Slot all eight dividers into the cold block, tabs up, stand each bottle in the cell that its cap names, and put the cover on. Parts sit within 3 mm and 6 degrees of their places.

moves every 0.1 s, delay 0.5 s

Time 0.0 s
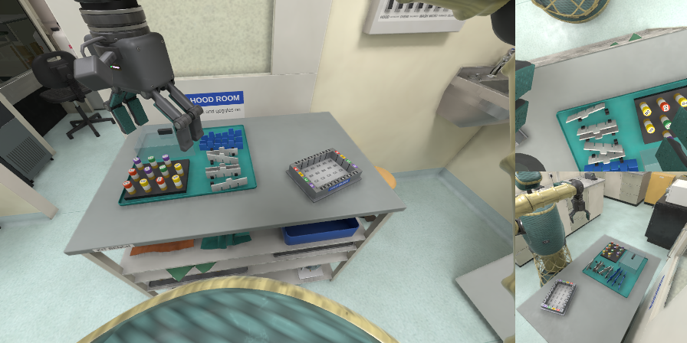C545 R462549319500600500408500539112e582501312 E523545

hold
B500500505
B501500518
R499500500 B503500534
B504500549
B505500560
R498500499 B505500565
B505500565
B505500559
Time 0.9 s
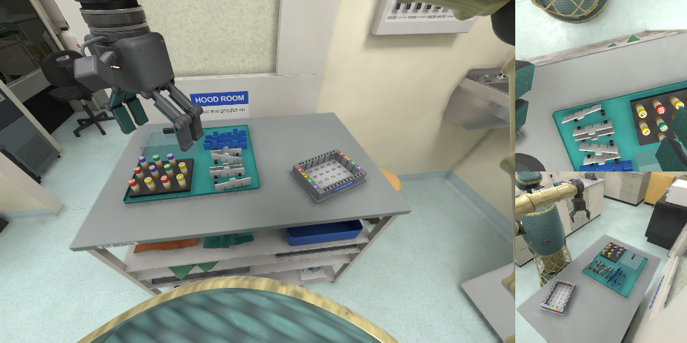C545 R462549319500600500408500539112e582501313 E523545

B504500549
B503500536
R501500499 B501500519
R502500500
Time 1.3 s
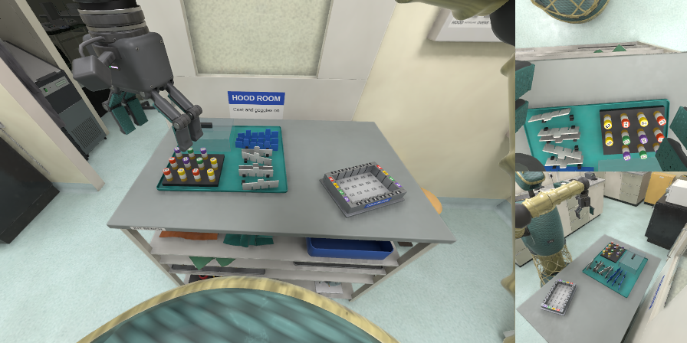C545 R462549319500600500408500539112e581501312 E523545

hold
hold
hold
hold
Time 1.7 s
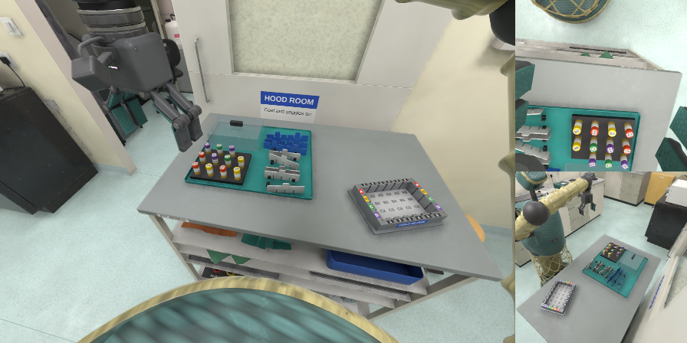C545 R462550319500600500408500539112e582501312 E523545

hold
hold
hold
hold
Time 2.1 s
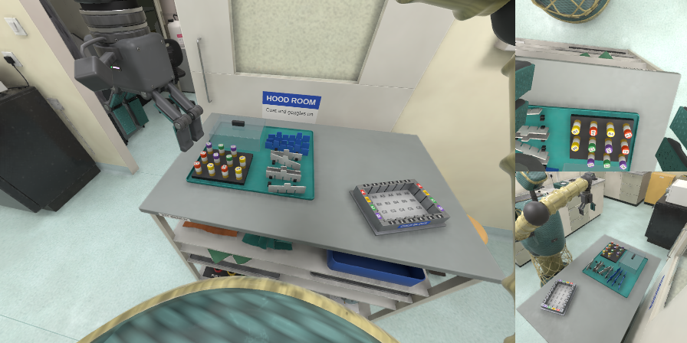C545 R462550319500600500408500539112e582501312 E523545

E491497
E472492
E454487
E452486
E467490
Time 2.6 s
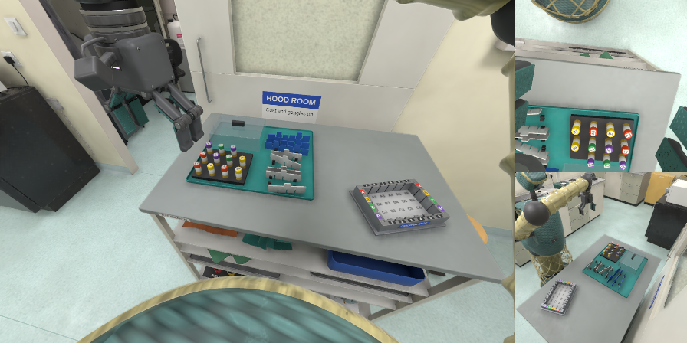C545 R462550319500600500408500539112e582501312 E523545

hold
hold
hold
hold
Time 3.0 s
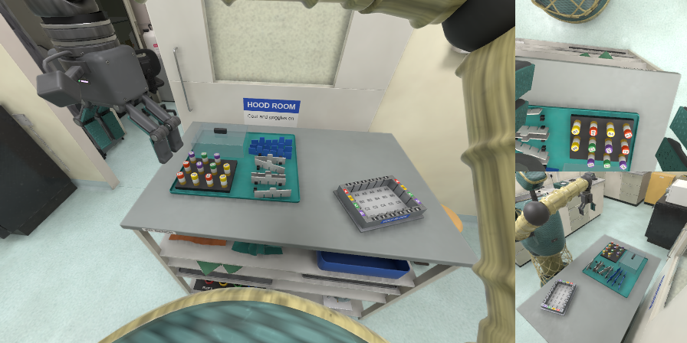C543 R449551311500600500403500525112e568502323 E514543

hold
hold
R503497505500502500460
R506495513500505500460
R512501525500510500460
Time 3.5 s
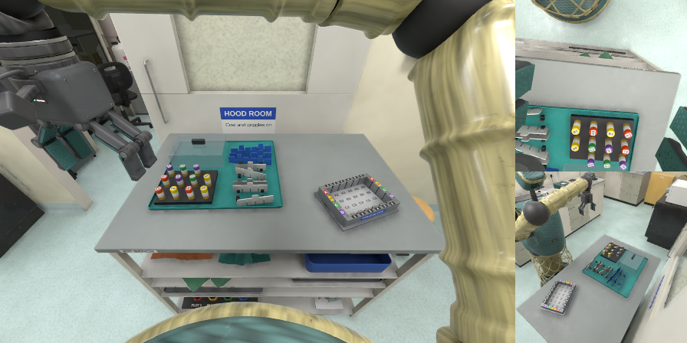C541 R444551308500600500402500519112e562502326 E511542

R517511536500514500460
R520518542500516500460
R521520543500517500466
R520522542501517500500
R520523542501517500500
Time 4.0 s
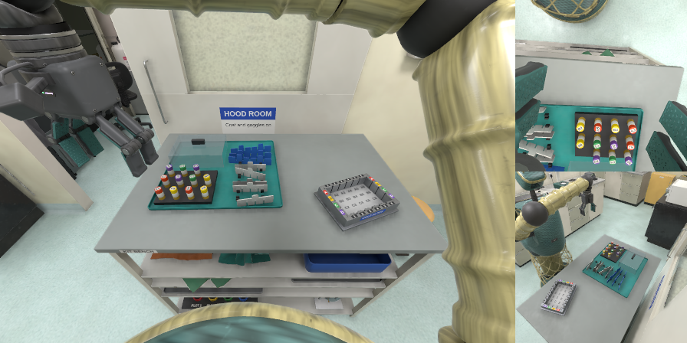C541 R447550314500600500404500527073e566502326 E511542

R520524543500517500500
R520524542500517500500
R520524542501517500500
R520523542501517500500
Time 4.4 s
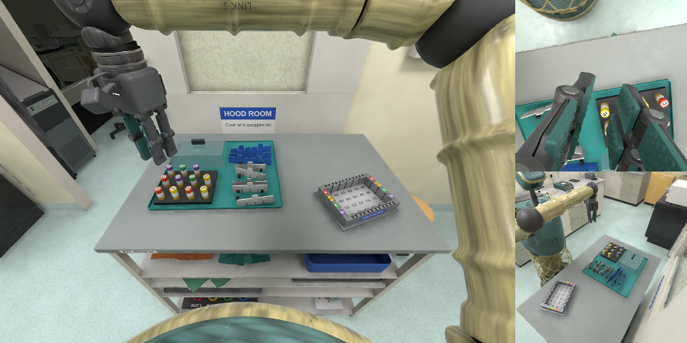C541 R456559332500600500414500550024e576507328 E511542

R520523542501517500500
R520524543501517500500
R520524541500516500500
R520524541500516500500
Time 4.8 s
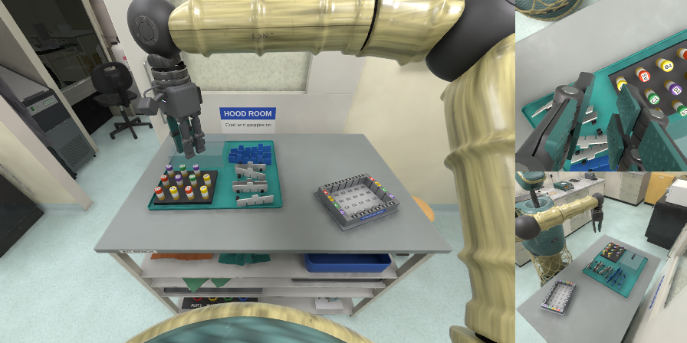C541 R465570351500600499430500571024e583512330 E511542

R519524542501517500500
R519524542501517500500
R520524542501516500500
R520525542501516500500
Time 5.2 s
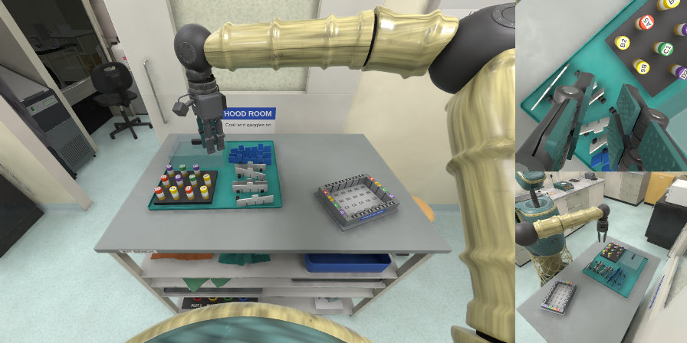C541 R474581370500600499450501587024e588518332 E511542

R519526541501517500500
R519527540501516499500
R517529537500514499500
R514529532501513500500
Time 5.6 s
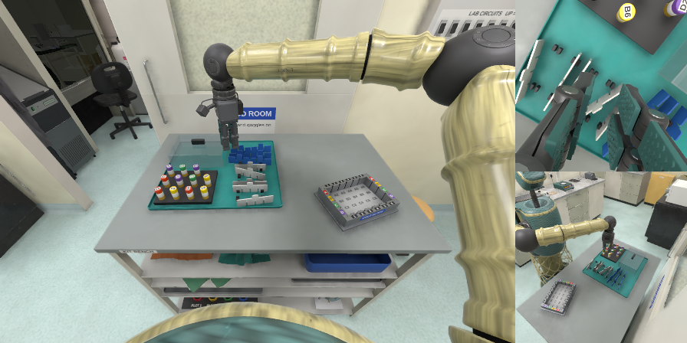C541 R483592388500600499474500597024e590524334 E511542

R511527524501510500500
R507523515501506500500
R503516508501503500500
R500510503
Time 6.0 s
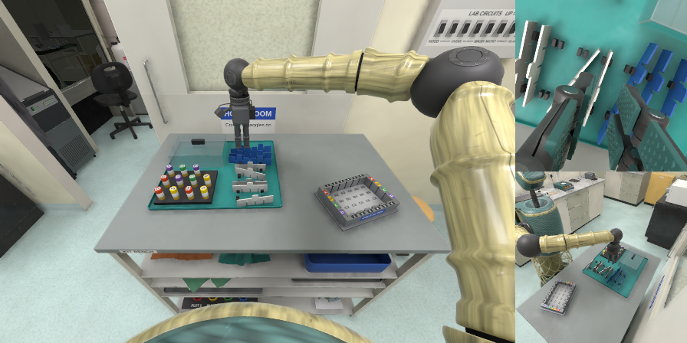C541 R492604406500600499498501600024e589531338 E511542

R500504501
R500501500
R500500500500501500500
hold
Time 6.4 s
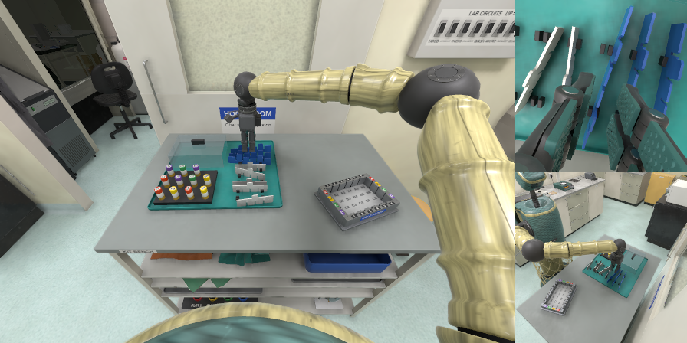C541 R496614414500600500509500600024e588537340 E511542

hold
R500505499
R500511499500499500500
R500516500
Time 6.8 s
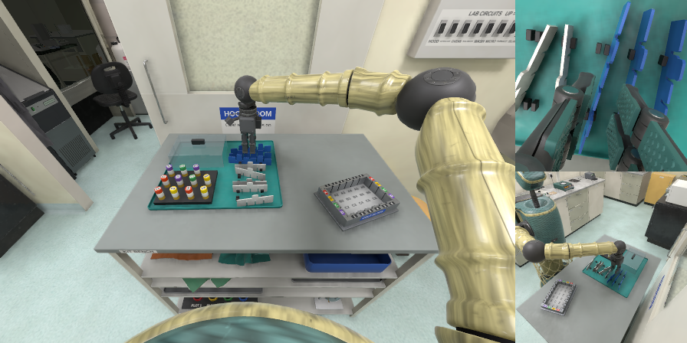C541 R496616414500600500509500600024e588538340 E511542

R500519500
R499519500
R499517500
R500512500
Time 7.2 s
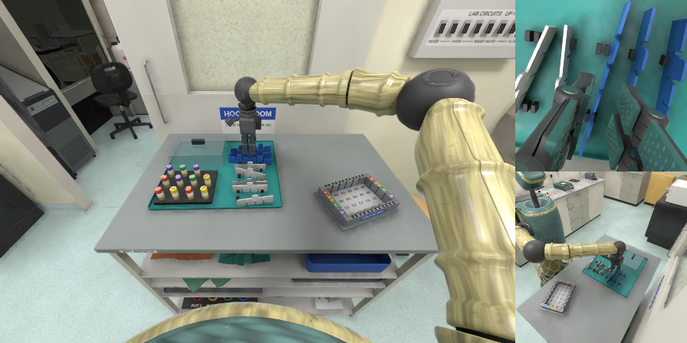C541 R496618414500600500509500600024e588539341 E511542

R500508499
hold
R500501500
hold
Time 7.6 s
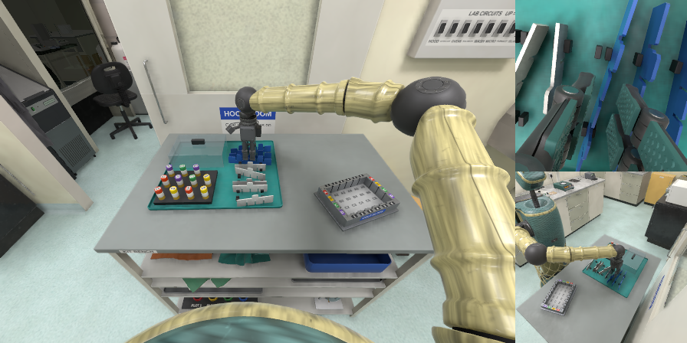C541 R495626414500600500509500600024e588543342 E511542

hold
R500500500500500500476
hold
hold
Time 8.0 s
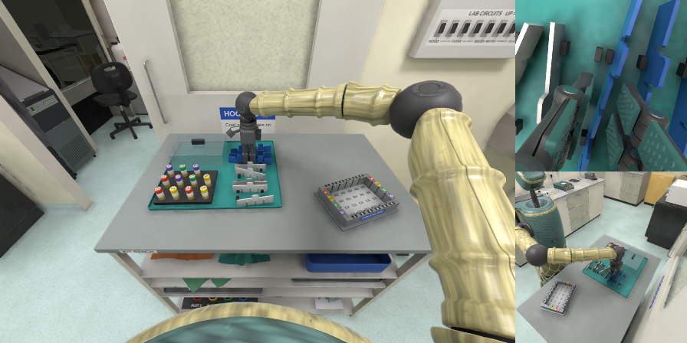C541 R496628414500600500509500600024e588544342 E511542

hold
R500499500
hold
hold
hold
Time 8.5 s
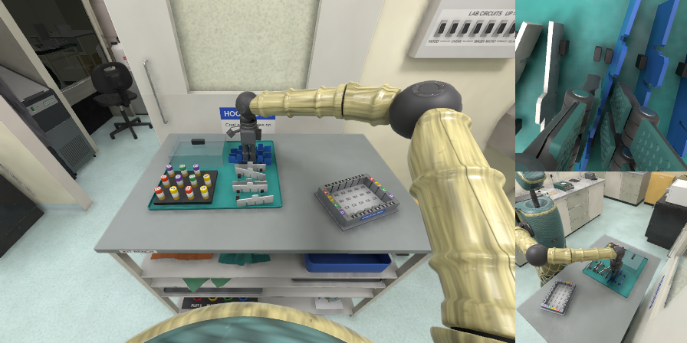C541 R496628414500600500509500600002e588544342 E511542

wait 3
R500498500
hold
hold
R500490500
R501480499
R509468495500498499500
R519462490501497499500
R531464483501495499500
R541475479500495498500
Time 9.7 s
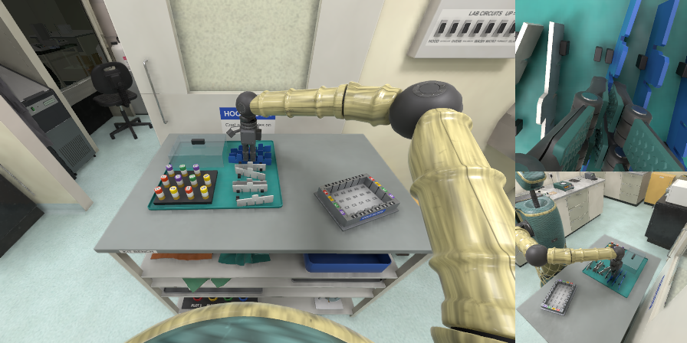C541 R496628414500600500509500600002e588544342 E511542

R546484477499494498500
R547488476499494498500
R548492475499494499500
R549494475499493499500
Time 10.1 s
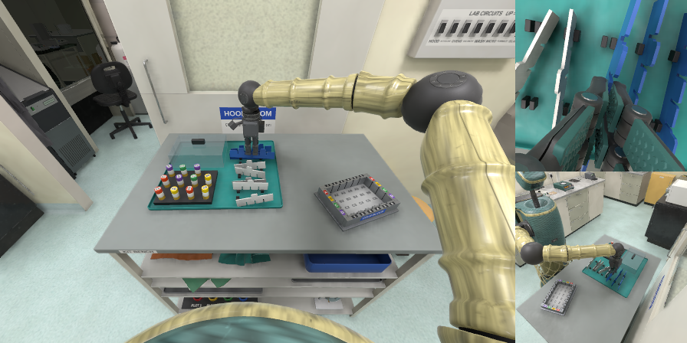C541 R501615411500600501506499600002e597535337 E511542

R549497476499493498500
R548497475500494498500
R547496475500494498500
R548496475499494498500
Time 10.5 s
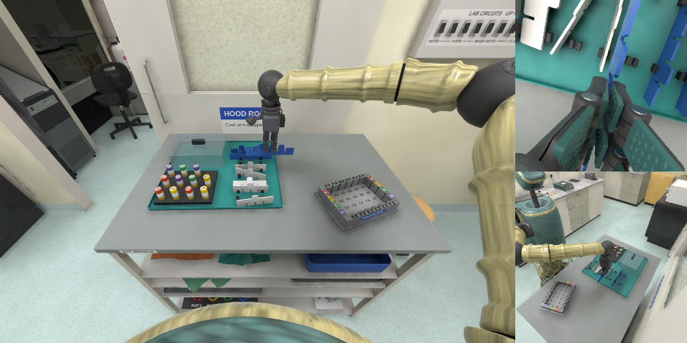C541 R521607401502600502497498600002e616530326 E511542

R549497476499494498500
R549497476499493498500e538506465
R548498475499493498500e537510465
R548500475499494498500e535509463
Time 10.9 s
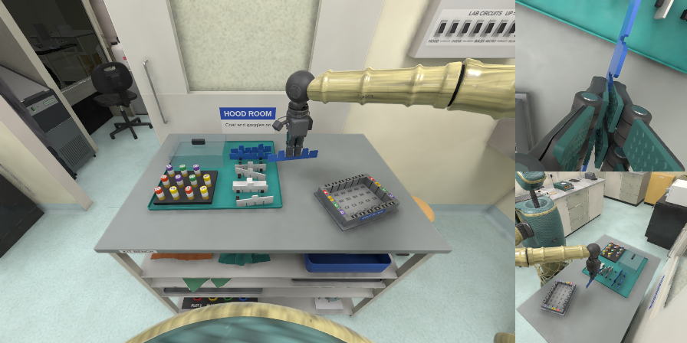C541 R542606390504600503487498599002e635529313 E511542

R546503477500494498500
R542506479500494498500
R533511483499496499500
R523514488499497499500
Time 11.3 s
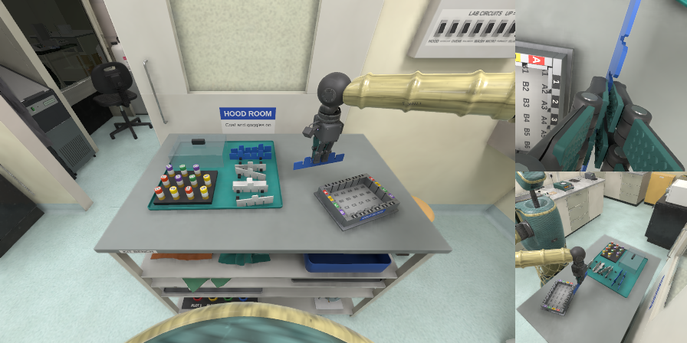C541 R563604379506600503477499597002e652531298 E511542

R513513494
R505509497
R501505499
hold
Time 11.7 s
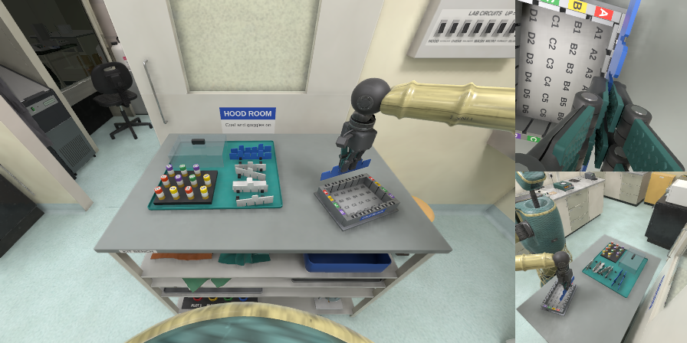C541 R582606369507600504468499595002e664535283 E511542

R499500500
hold
hold
hold
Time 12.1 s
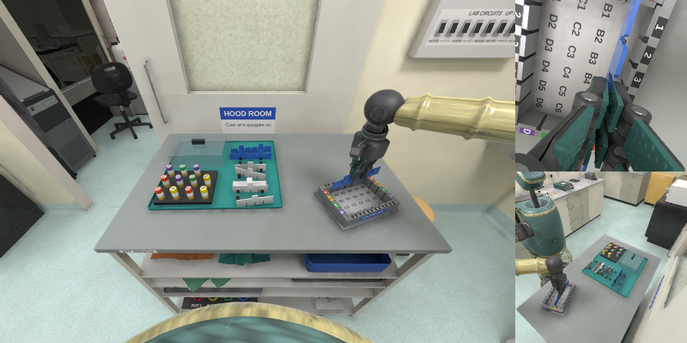C541 R588611367508600503467500594002e667538280 E511542

hold
R499500500
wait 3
R499509499
R498518498500500499500
R497518498
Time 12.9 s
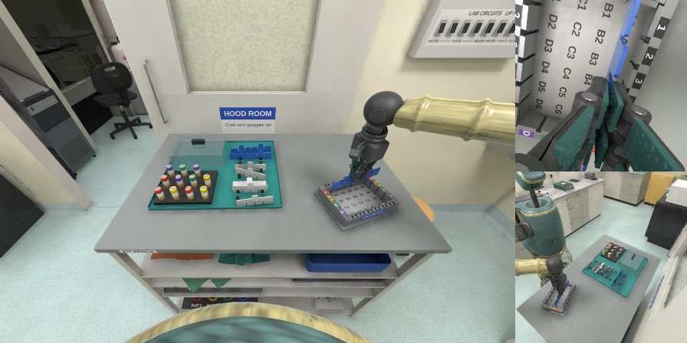C541 R588611367508600503467500594002e667538280 E511542

R496513499
R498511499499500501500
R499513500499500503500
R500515500498500505500
R500515500498500505500e506515498
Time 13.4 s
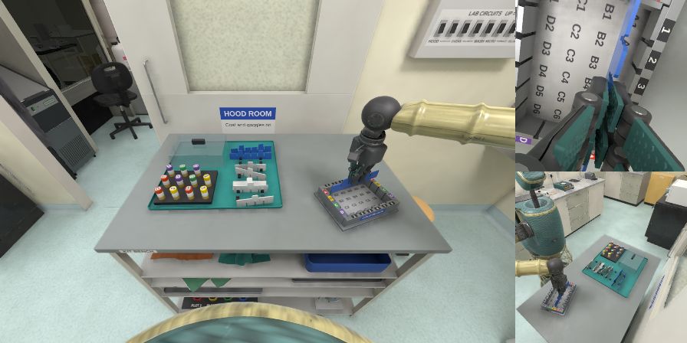C541 R587616366509600503467500594002e666539282 E511542

R500513500499500504500
R500510500
R500504500500500501500
hold
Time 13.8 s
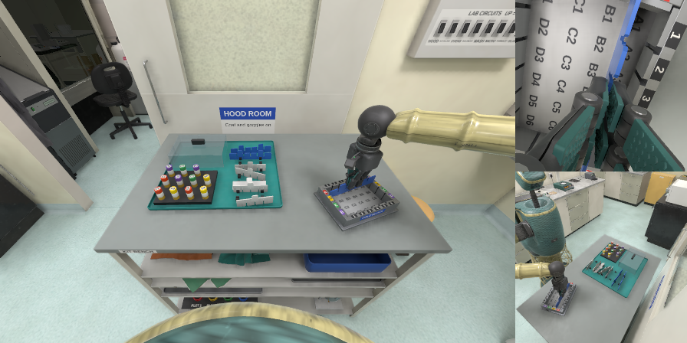C541 R587622366506600502467500594002e667542282 E511542

hold
R499501500500500499518
hold
hold
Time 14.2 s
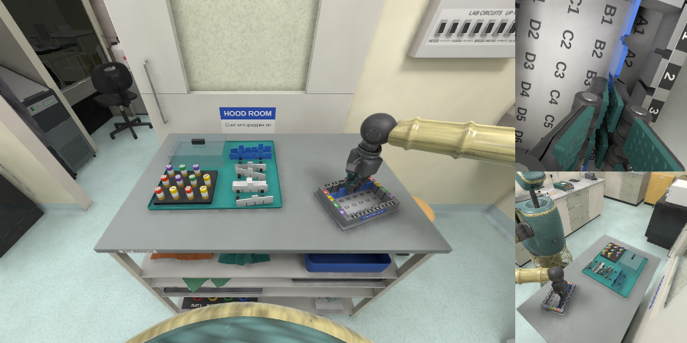C541 R587626366500600500467500594002e669546281 E511542

R500499500
R500498500
R500491500
R498482501
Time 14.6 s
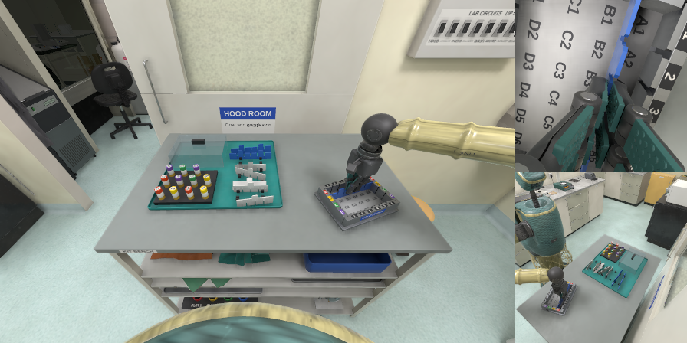C541 R587627366500600500467500594021e669546282 E511542

R490474505500501500500
R480470511500502500500
R468477519500503500500
R458488525500504500500
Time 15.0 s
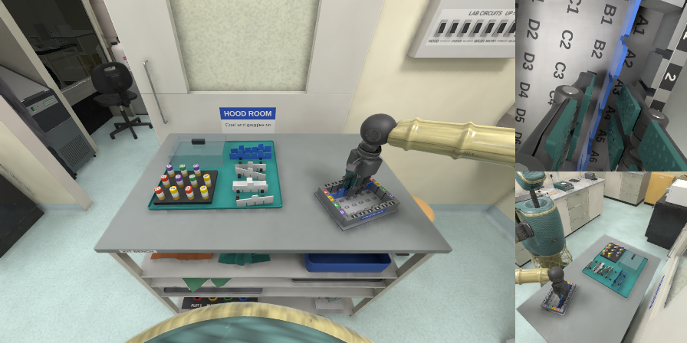C541 R587626366501600500467501594024e669545281 E511542

R453494529500505500500
R452496529500505500500e465494541
R453498528500504500500
R454500528500504501500
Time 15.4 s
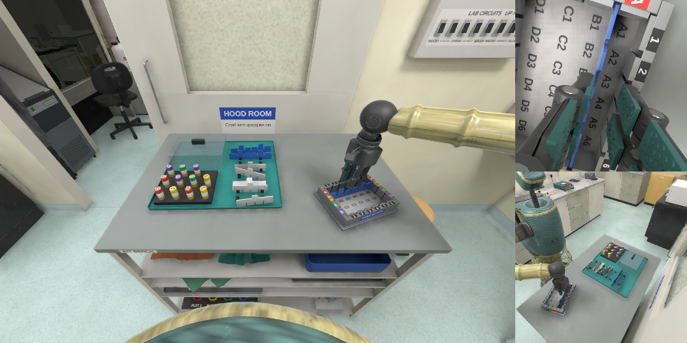C541 R582615370501600500469500595024e663539287 E511542

R452499529501505501500
R452499528501505500500
R453500527501504500500
R454500528501504501500
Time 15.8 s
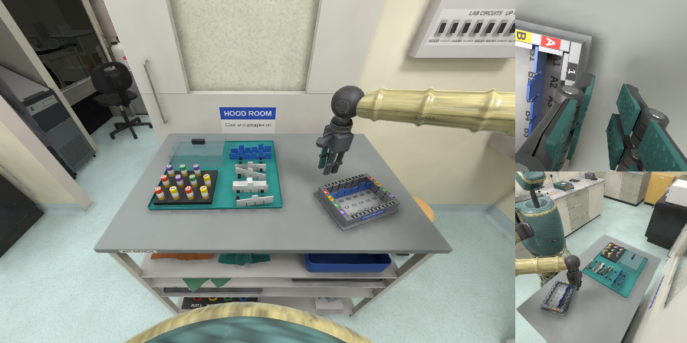C541 R562612382501600499475501597024e647535305 E511542

R454500529501505501500
R453500528501505500500
R453501528501505500500
R453502528501505501500
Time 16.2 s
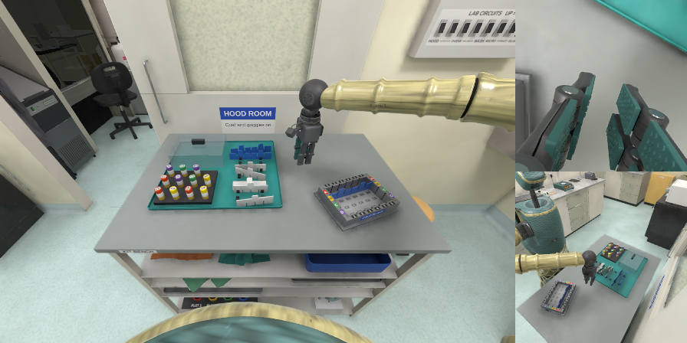C541 R541612395501600499482501598024e628534321 E511542

R456503528501504501500
R459505526501504500500
R466508521501503500500
R475509516501503500500
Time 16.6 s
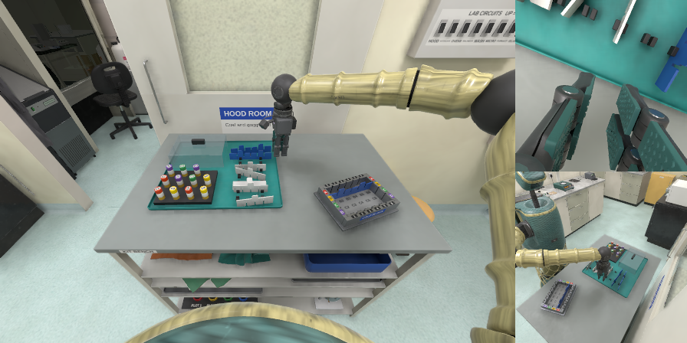C541 R520612407501600499489501599024e608535332 E511542

R486509509
R494509504
R499505502
hold
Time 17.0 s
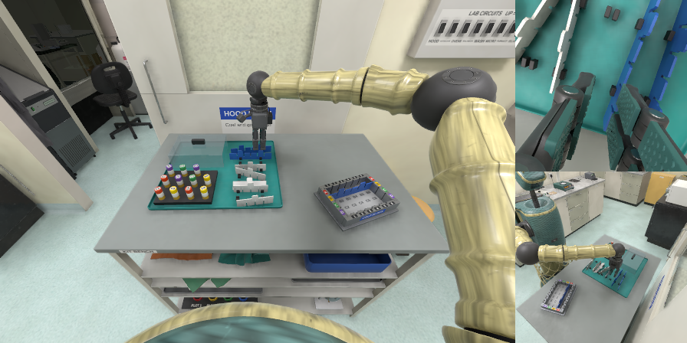C541 R501614419500600499496501600024e588539340 E511542

hold
hold
hold
hold
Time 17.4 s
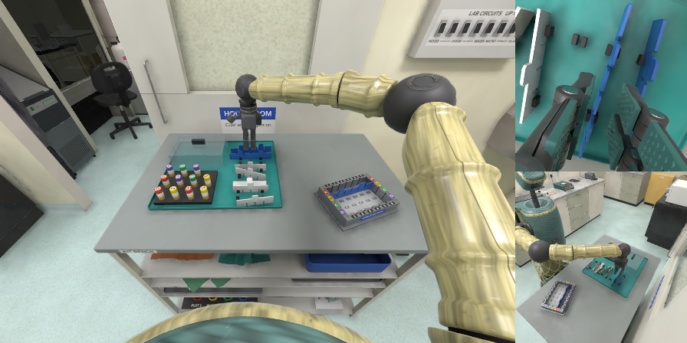C541 R496618422500600500498500600024e583541342 E511542

R501500499
hold
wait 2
R500507500
R501514500
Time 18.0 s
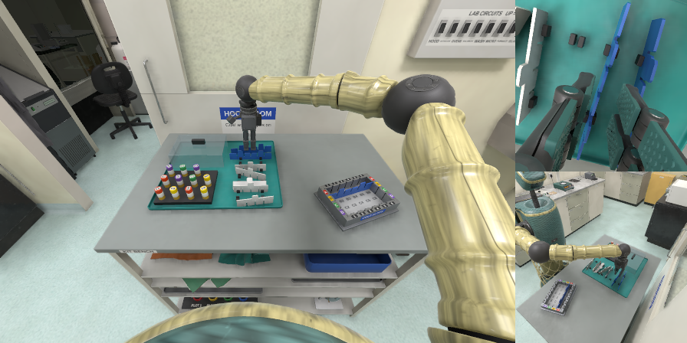C541 R496618422500600500498500600024e583541342 E511542

R501519500
R500520499
R499516499
R500510500
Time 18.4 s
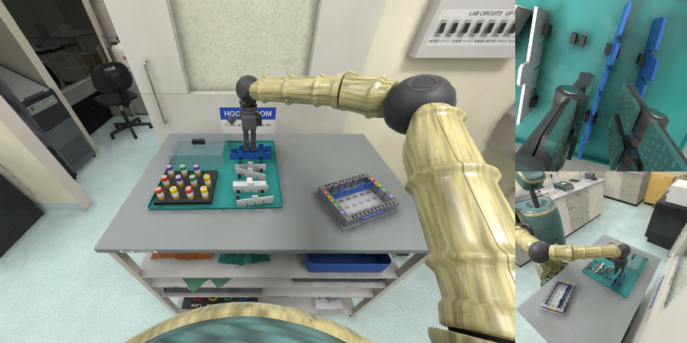C541 R496618422500600500498500600024e584542342 E511542

hold
R500501500
R500500500
hold
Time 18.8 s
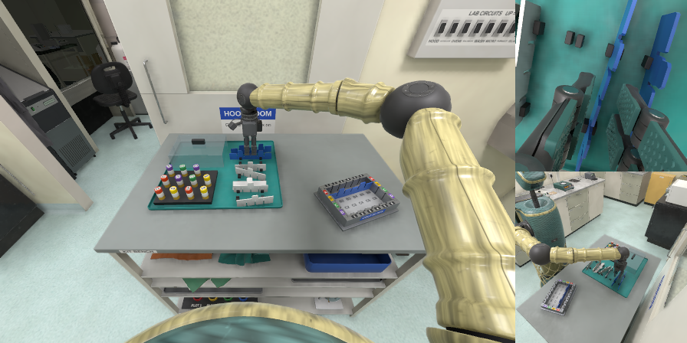C541 R496626422500600500498500600024e584546343 E511542

R500500500500500500476
hold
hold
hold
hold
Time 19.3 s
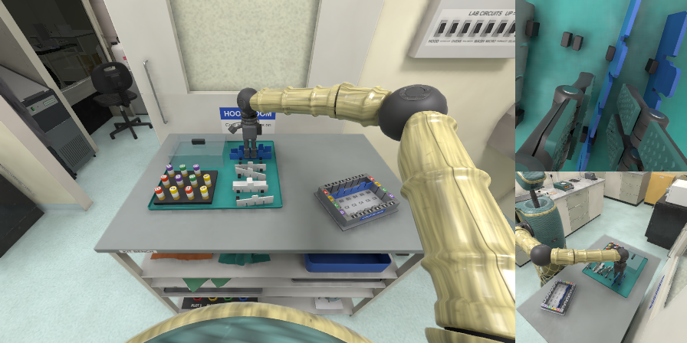C541 R496628422500600500498500600024e584546344 E511542

hold
R500492500
R501482499
R508471494
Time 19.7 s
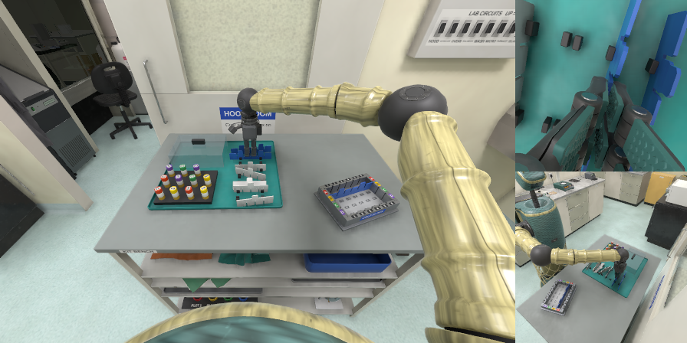C541 R496628422500600500498500600002e584546344 E511542

R516466488500499500500
R528468481500497500500
R537476476500496499500
R541484473500496499500
R542490471499496498500
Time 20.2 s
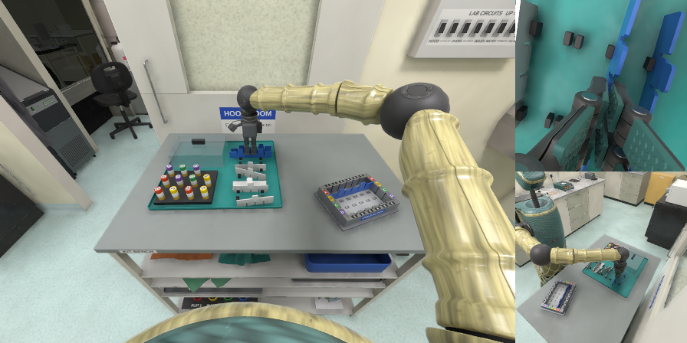C541 R497623422500600500498500600002e586543342 E511542

R543494471499496498500
R544496471499496499500
R544497470499495499500
R544497470499495498500
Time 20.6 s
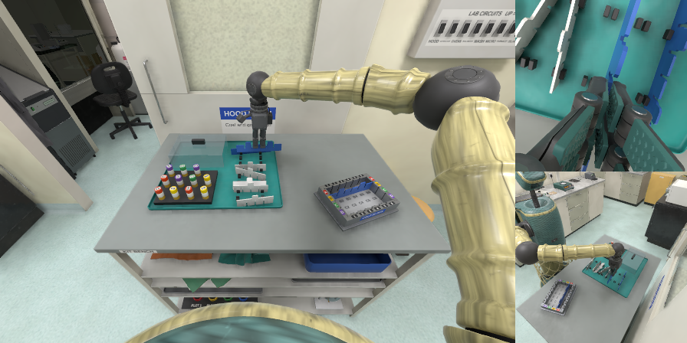C541 R510611413501600502493499600002e602534334 E511542

R544498470500496498500
R544498470500496498500
R544499470499496499500e540504469
R544499471499496499500
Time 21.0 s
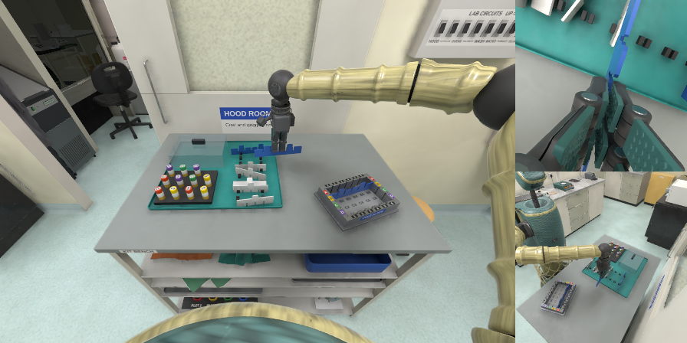C541 R529608400502600502487499599002e622530323 E511542

R544498471499496498500
R544498470499495498500
R543499470500495498500
R543500472500496498500
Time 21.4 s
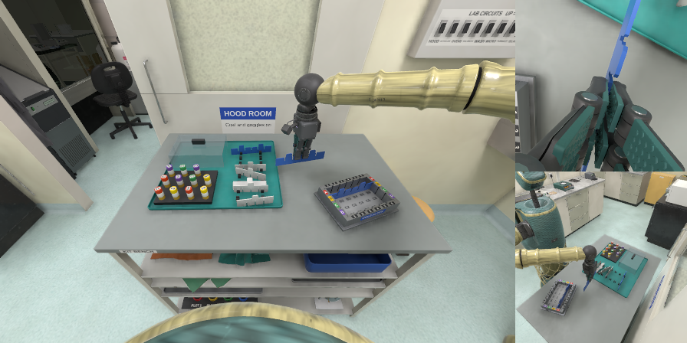C541 R548607387505600502480498598002e640530310 E511542

R541502473499496498500
R538504474499496499500e527514465
R531507479499497499500
R524509484499498499500
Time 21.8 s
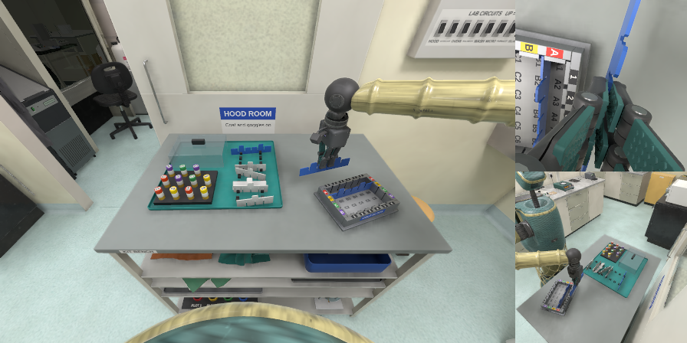C541 R568606374506600503474499596002e656531293 E511542

R513509491
R505508496
R501504499500500499500
R500501500
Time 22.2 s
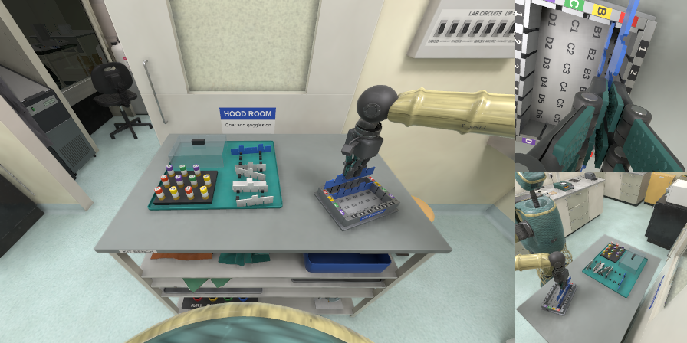C541 R585607363507600503468499595002e668537277 E511542

hold
hold
hold
hold
